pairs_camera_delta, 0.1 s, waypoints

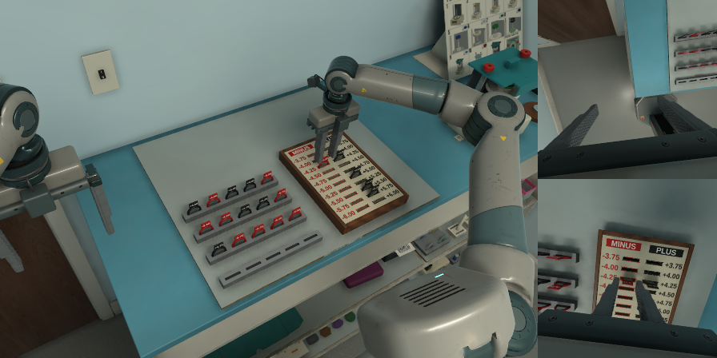R 155 -66 1199, -5 67 74, 86 -35 38, 36. L -321 100 684, -5 67 74, 85 -36 38, 128. Base. Camera 917, 5 -67 -74

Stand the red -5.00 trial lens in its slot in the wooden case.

R: position x=-49 y=+59 z=-84 rotation rx=+0.0 ry=-0.3 rz=-0.6 | L: position x=-1 y=+1 z=+0 rotation rx=+0.1 ry=+0.0 rz=+0.0 | base forward=+0 left=+0 turn_left=+0.0
